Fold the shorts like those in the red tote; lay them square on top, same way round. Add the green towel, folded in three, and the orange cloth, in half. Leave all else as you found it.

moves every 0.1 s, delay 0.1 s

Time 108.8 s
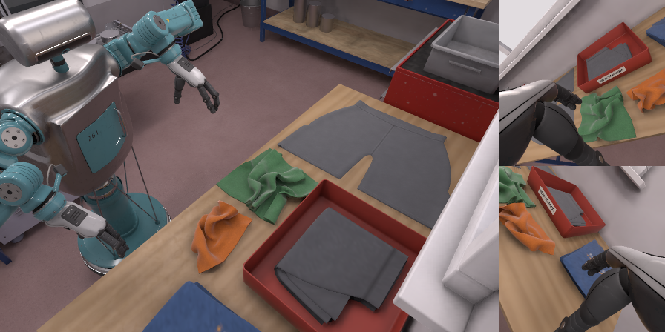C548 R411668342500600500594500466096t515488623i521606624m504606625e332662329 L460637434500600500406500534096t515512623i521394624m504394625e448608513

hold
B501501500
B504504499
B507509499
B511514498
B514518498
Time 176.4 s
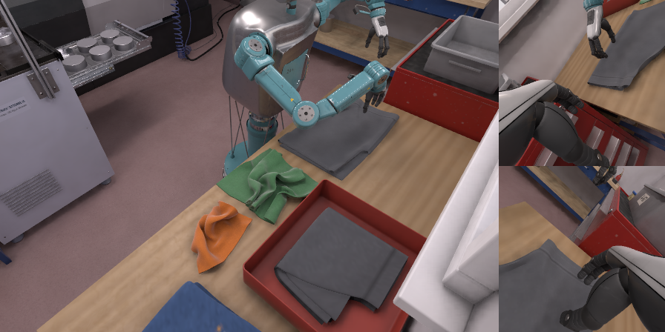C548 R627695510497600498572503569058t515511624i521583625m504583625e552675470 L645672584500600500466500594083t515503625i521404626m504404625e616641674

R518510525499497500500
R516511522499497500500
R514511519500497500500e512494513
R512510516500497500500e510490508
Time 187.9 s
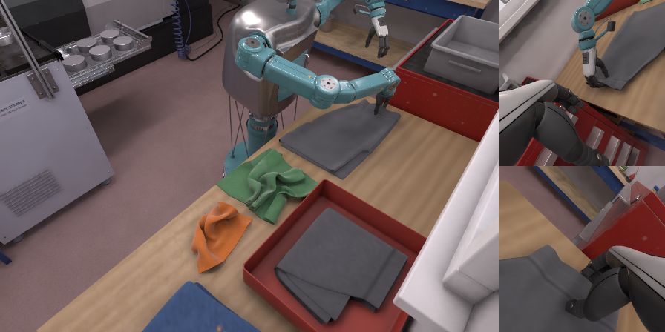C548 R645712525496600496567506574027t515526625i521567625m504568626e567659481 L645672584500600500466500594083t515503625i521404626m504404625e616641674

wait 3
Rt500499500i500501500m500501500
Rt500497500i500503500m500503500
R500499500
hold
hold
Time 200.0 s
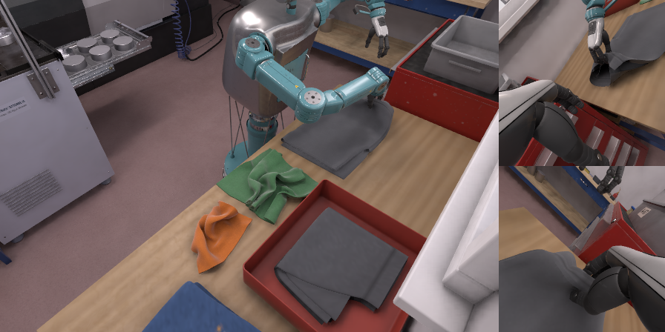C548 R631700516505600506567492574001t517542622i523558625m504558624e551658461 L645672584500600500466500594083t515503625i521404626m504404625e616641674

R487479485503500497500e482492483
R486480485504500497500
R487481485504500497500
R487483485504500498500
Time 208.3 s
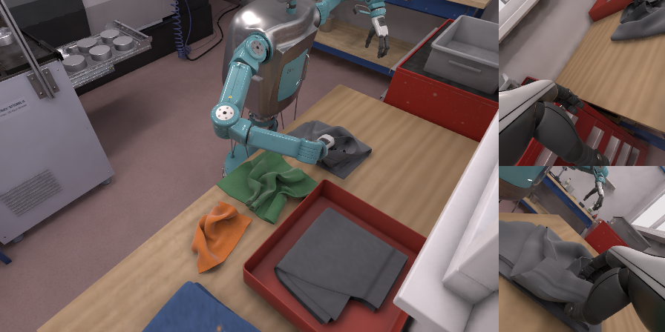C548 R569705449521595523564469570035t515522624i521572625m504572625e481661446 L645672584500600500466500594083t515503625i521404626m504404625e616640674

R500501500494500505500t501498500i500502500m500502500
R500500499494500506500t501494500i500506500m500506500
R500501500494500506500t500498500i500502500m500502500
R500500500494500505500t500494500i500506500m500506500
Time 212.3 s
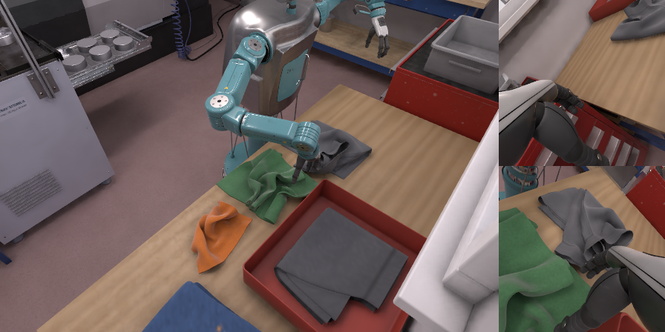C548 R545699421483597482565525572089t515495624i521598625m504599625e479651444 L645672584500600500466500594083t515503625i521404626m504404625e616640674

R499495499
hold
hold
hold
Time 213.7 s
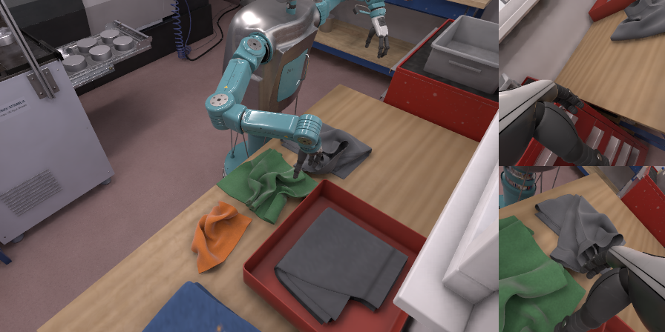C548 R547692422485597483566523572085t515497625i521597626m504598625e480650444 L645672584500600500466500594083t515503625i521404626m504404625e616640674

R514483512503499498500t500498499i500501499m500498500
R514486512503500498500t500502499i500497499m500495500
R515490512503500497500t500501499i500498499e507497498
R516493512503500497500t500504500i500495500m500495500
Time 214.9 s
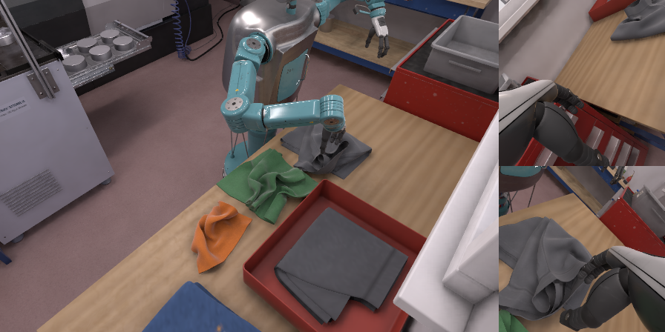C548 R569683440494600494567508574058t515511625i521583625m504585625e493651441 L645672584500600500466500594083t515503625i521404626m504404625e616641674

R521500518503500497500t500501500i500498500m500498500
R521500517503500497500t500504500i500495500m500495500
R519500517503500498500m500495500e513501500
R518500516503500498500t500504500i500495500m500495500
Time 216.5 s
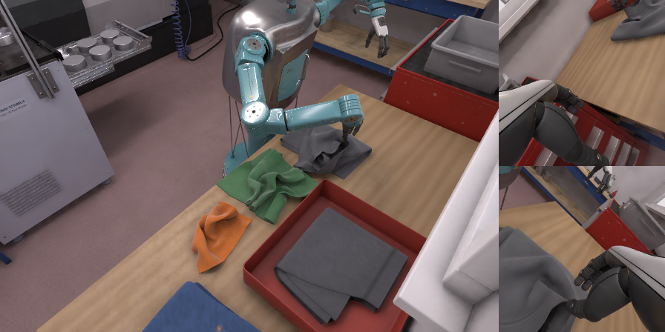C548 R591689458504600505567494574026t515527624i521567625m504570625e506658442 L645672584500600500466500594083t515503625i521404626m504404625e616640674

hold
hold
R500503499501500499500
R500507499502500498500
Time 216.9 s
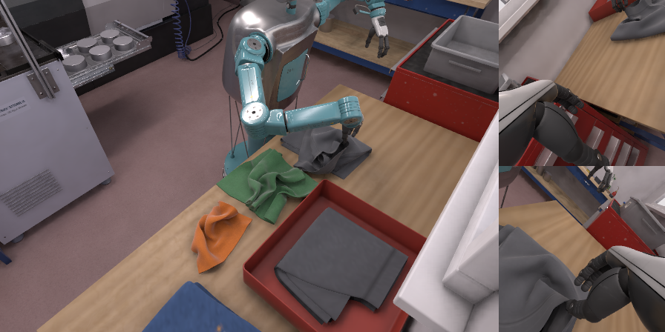C548 R591690459504600505567494574026t515527624i521567625m504568625e506659442 L645672584500600500466500594083t515503625i521404626m504404625e616640674

R500510499504500497500
R499511498504500497500
R499511498504500496500
R499511498504500496500
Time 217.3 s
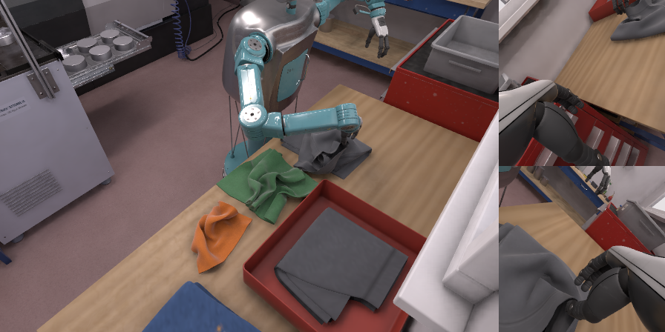C548 R591694458508599509567488574027t515526624i521568625m504568625e504661443 L645672584500600500466500594083t515503625i521404626m504404625e616640674

R499511499504500497500
R500509499503500497500
hold
hold
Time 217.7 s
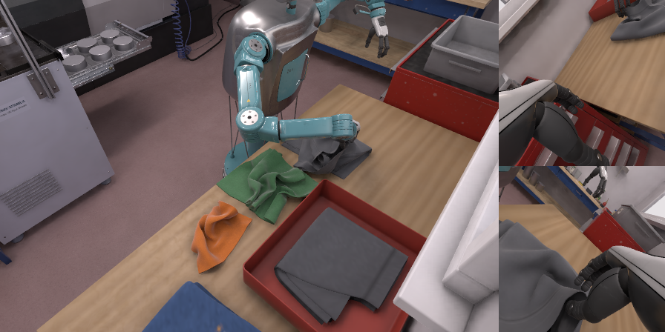C548 R590698458513598514566481573027t515526624i521568625m504568625e502664444 L645672584500600500466500594083t515503625i521404626m504404625e616640674

hold
Rt500501500i500499500
Rt501507498i500496499m500498499
R500500500501500500500t500502500i500499500m500498500
Rt500504500i500498500
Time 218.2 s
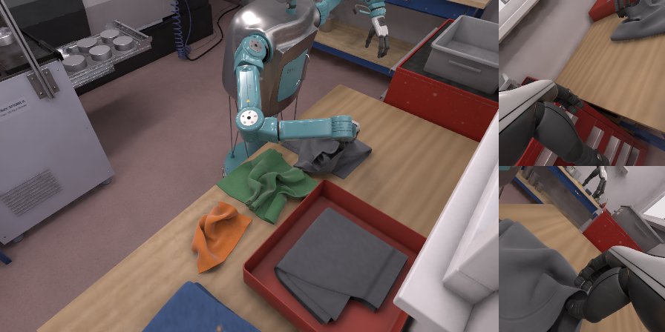C548 R591698458513598514566480573022t516529623i521566625m504567625e502664444 L645672584500600500466500594083t515503625i521404626m504404625e616640674

Rt501512497i500493498m500496499
Rt500499500i500500501m500499500
Rt500503500i500498500m500498500
Rt500508498i500495499m500496499
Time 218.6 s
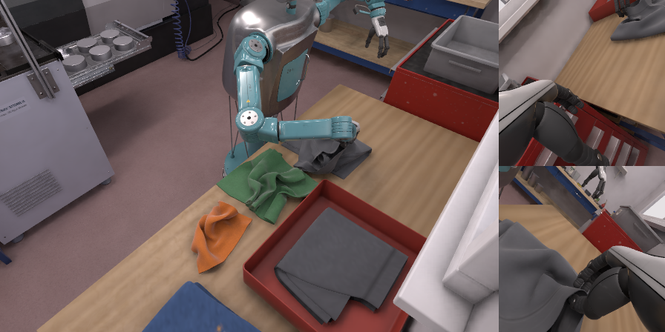C548 R591698458513598515566480573015t516534623i521563625m504564625e502665444 L645672584500600500466500594083t515503625i521404626m504404625e616640674

Rt499499501i500498500m500497500
R500500501t500503499i500496499
Rt499494502i500503501
Rt500501500i500501500
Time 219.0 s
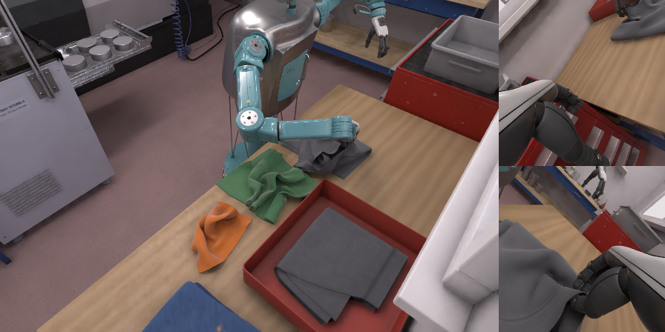C548 R591698458513598515566480573009t515536623i521559624m504562625e502665444 L645672584500600500466500594083t515503625i521404626m504404625e616640674

Rt501507498i500497499m500498499
Rt500500501i500498501m500497501
hold
R501500500t500496501i500503501m500501500
Rt501511497i500494498m500496498
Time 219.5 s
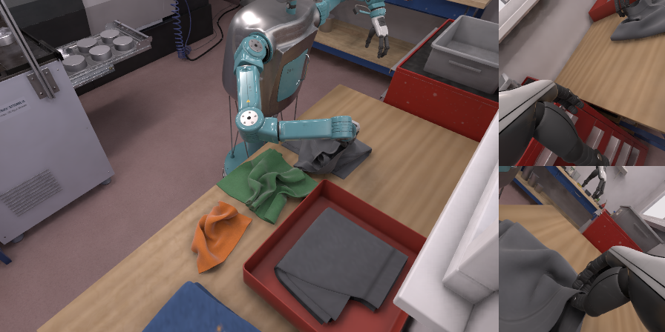C548 R591699458513598515566480573008t515537624i521559625m504559626e502665444 L645672584500600500466500594083t515503625i521404626m504404625e616640674

Rt500499500i500499500m500499500
Rt500499501m500498501
Rt499499502i500498501m500497501
Ri500496500m500495500
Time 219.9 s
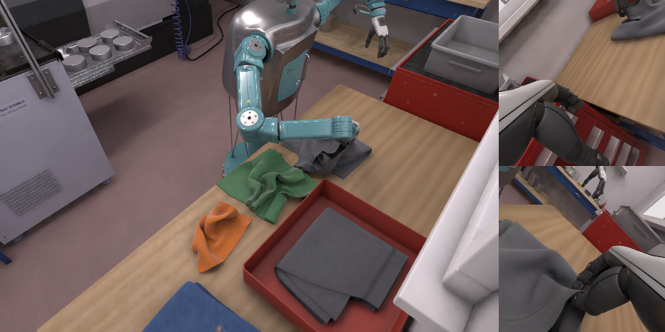C548 R591699458513598515566480573005t515538623i521558625m504558625e502665444 L645672584500600500466500594083t515503625i521404626m504404625e616640674

Rt500504500i500495500m500495500
Rt500505500i500495500m500495500
Rt500506500i500495500m500495500
Rt500507500i500494499m500494500
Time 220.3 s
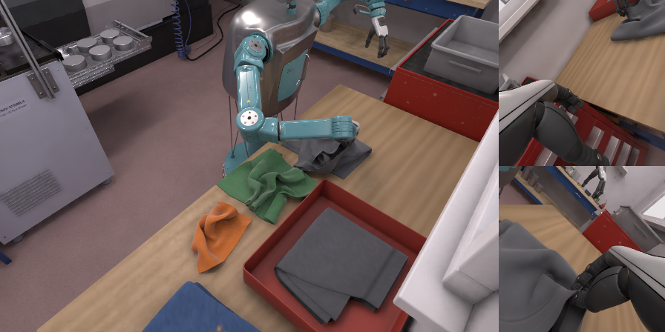C548 R591699458513598515566480573000t515539625i521554626m504553626e502665444 L645672584500600500466500594083t515503625i521404626m504404625e616640674

Rt500505499i500496499m500498499
Rt502517494i499488496m500494497
Rt503530488i497480491m501488494
Rt504537483i496476488m501485492
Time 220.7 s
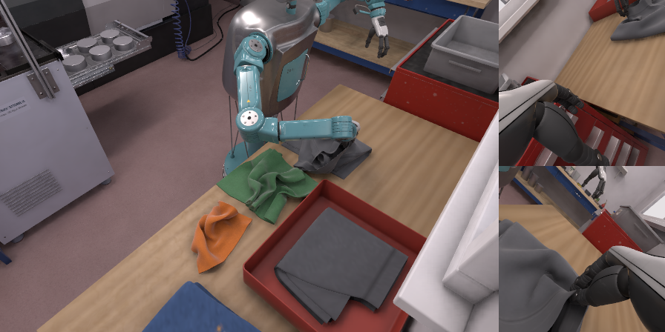C548 R591699458513598515566480573000t514539626i522552626m504551626e502665444 L645672584500600500466500594083t515503625i521404626m504404625e616640674

R500500501t504536484m501486493
hold
hold
hold
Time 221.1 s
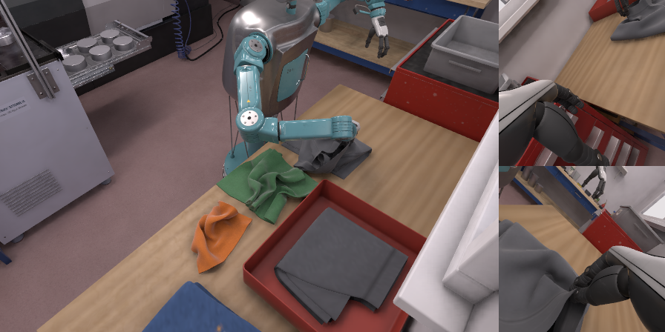C548 R591699458513598515566480573000t515542626i523551626m505550627e502665444 L645672584500600500466500594083t515503625i521404626m504404625e616640674

R496498495501501499500
R493496491
R491496489502502498500
R491497489502502498500e488495498
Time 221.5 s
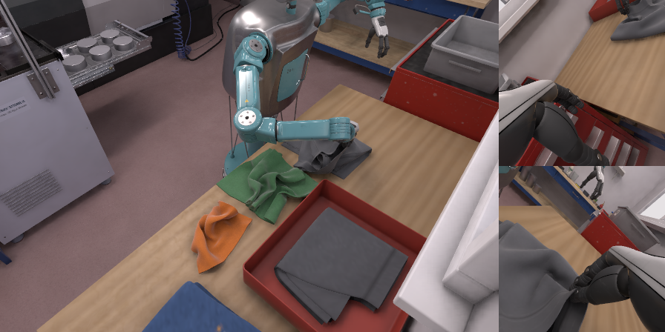C548 R589697456515598516566478572000t515542626i523552626m505550627e500664444 L645672584500600500466500594083t515503625i521404626m504404625e616640674

R491497489503502498500
R491497488502501498500
R491499489502501498500
R491499489502502498500
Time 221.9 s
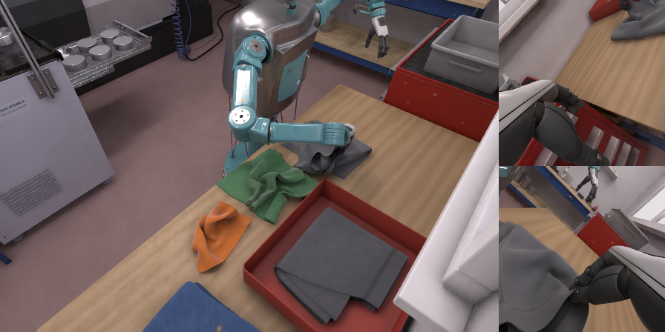C548 R585696452518596519567474569000t515542626i523552626m505550627e496663443 L645672584500600500466500594083t515503625i521404626m504404625e616641674

R491500489503502498500
R491500488503502498500
R491500489502501498500
R491500489502501498500
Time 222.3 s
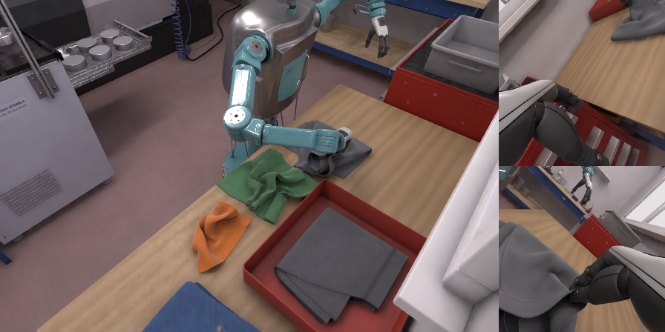C548 R581696447522595522568469566000t515542626i523551626m505550627e492663444 L645672584500600500466500594083t515503625i521404626m504404625e616641674

R491501489502502497500
R491502489502503497500
R491503489502503498500
R491504489502502498500
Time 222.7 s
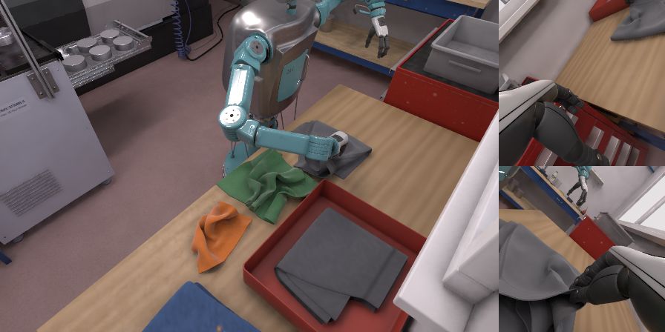C548 R578697443526593524569464563000t515542626i523551626m505550627e488663444 L645672584500600500466500594083t515503625i521404626m504404625e616641674

R491506489502502498500
R491507489502502498500
R491508488502502498500
R491509489502502498500
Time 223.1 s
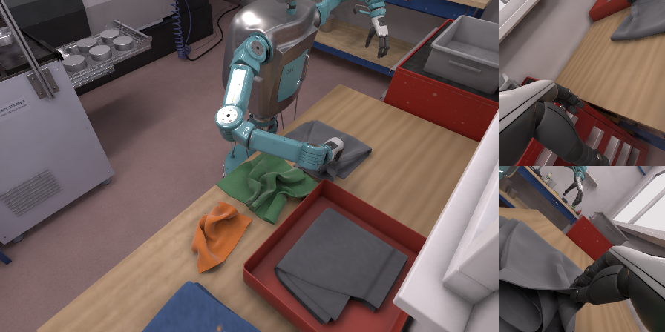C548 R574699438530592526569460560000t515542626i523551626m505550627e485664445 L645672584500600500466500594083t515503625i521404626m504404625e616641674

R491510489502503498500
R491510489502503498500
R491511488502503497500
R492511489502502497500
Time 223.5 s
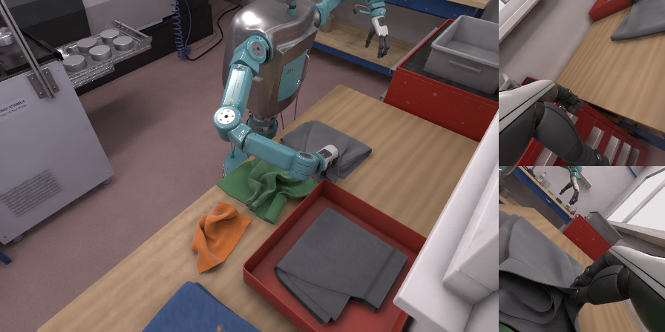C548 R570703434534590528570456556000t515542626i523551626m505550627e483665446 L645672585500600500466500594083t515503625i521404626m504404625e616641674

R495507493
R498503498
hold
hold
hold
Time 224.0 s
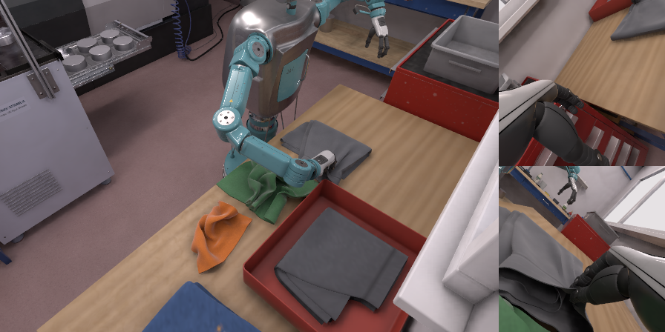C548 R568706431536589528570454555000t515542626i523551626m505550627e483667447 L645672585500600500466500594083t515503625i521404626m504404625e616641674

R501499501501501500500i496477489
R501499501501501499500t503527489i496482492m500490494
R501499502501501498500t501509496i498496498m499499497
R501499502501501498500t501503498i499498499m500500498
R501499502502502499500t501496499i499507501m500505499
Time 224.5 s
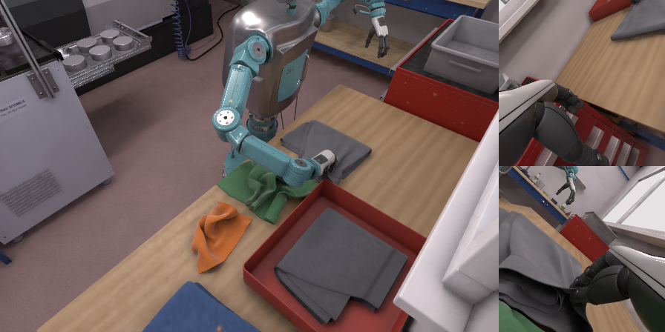C548 R569705432538588529570452554000t515542626i523552626m504551626e482667447 L645672584500600500466500594083t515503625i521404626m504404625e616641674

R501499502t501498499i499501499m500502499e497496500
R500499502501501499500t501493498i498506498m500508499
R500499502501501498500t500498500i499501499m500502500
R499500503501502498500t500494500i500506500m500506500
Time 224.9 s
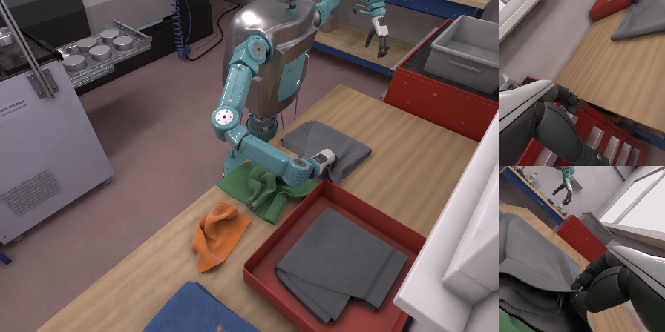C548 R569704433540587530570450551001t515539624i521555625m504555625e481666447 L645672584500600500466500594083t515503625i521404626m504404625e616641674

R499500503502502498500
R497499504502502497500t500491500i500509500m500509500
R496499505502502497500t500497500i500502500m500502500
R495499506t500494500i500506500m500506500
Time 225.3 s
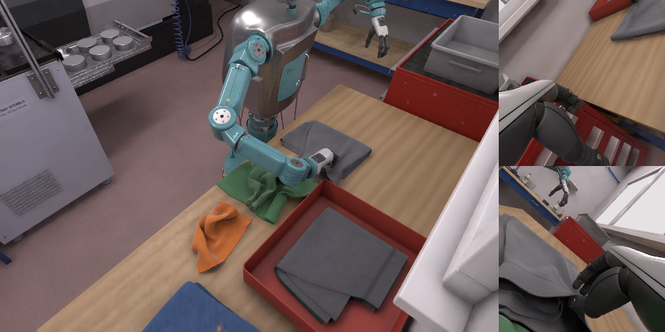C548 R569704434543585531570447548014t515533624i521562625m504561625e479666448 L645672584500600500466500594083t515503625i521404626m504404625e616641674

R494499507501501498500t500498500i500502500m500502500
R494500507502502497500t500492500i500508500m500508500
R494500506502502497500t500497500i500502500m500502500
R495500506502502498500t500493500i500506500m500507500
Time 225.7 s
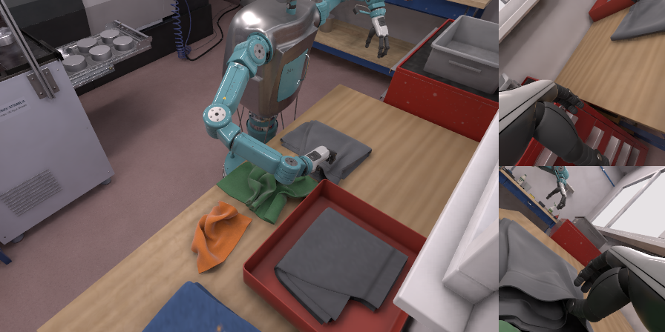C548 R567704437547583531569444545025t515527624i521567625m504567625e474665449 L645672584500600500466500594083t515503625i521404626m504404625e616641674

R496500505502502498500t500498500i500502500m500502500e491502505
R497502506502502498500t500492500i500507500m500507500e493506505
R497505506501501498500t500498500i500502500m500502500e494506505
R499506505501501498500t500494500i500505500m500505500e496506504
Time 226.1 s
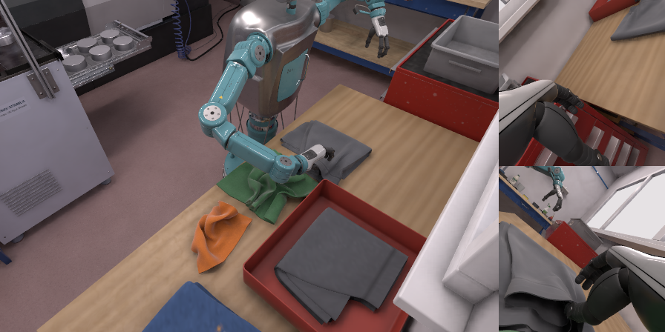C548 R565704439551580532569440542036t515522624i521572625m504572625e470665451 L645672585500600500466500594083t515503625i521404626m504404625e616641674

R500506505501501498500e497507504
R502504505501501498500i500503500e499507503
R504502505e500506503
R505501506501501499500e500507503
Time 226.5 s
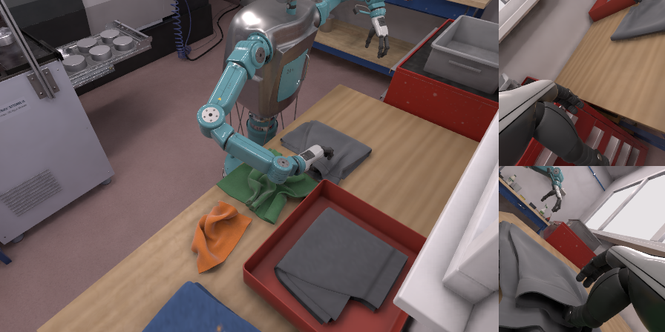C548 R565706441553578532567438540046t515516624i521577625m504577625e469668453 L645672584500600500466500594083t515503625i521404626m504404625e616641674

R506500507e500507503
R507500508e501507503
R508500507500501499500e502507502
R506500504
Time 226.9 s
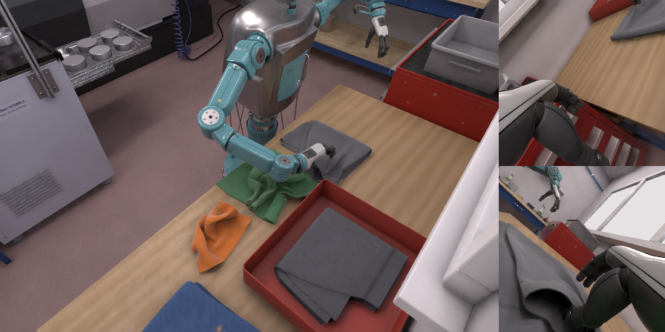C548 R568706444554578532567437539046t514516624i521577625m504577625e469670454 L645672584500600500466500594083t515503625i521404626m504404625e616641674

R502500501
hold
hold
hold
hold
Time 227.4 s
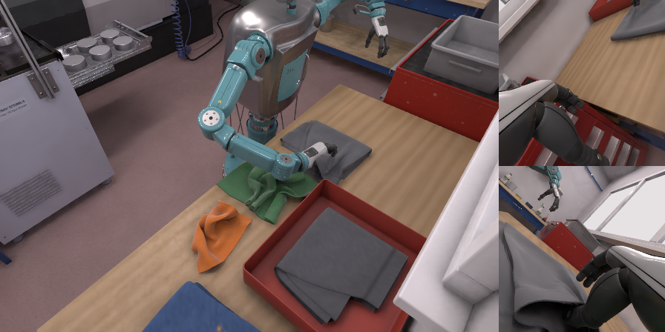C548 R569706445555577532567436538046t515516624i521577625m504577625e469672454 L645672584500600500466500594083t515503625i521404626m504404625e616641674

R504500498500502500500
R508500495500504500500e503506502
R510500494500505501500e504508502
R510501493500506501500e503507502
R510500493500506500500e503504501
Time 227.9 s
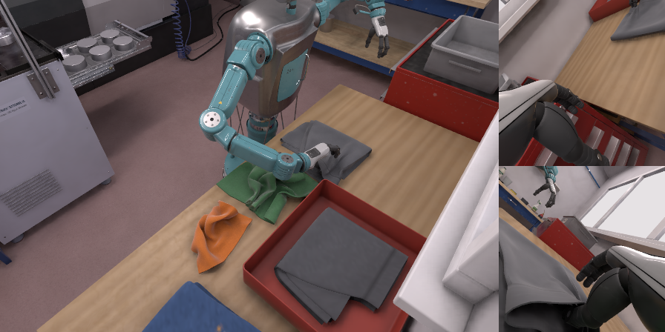C548 R572706444556577529569437535046t515516624i521577625m504577625e471673454 L645672584500600500466500594083t515503625i521404626m504404625e616641674

R509500493500506500500e502502501
R508500493500506500500
R509500493499506500500
R509500493499506501500
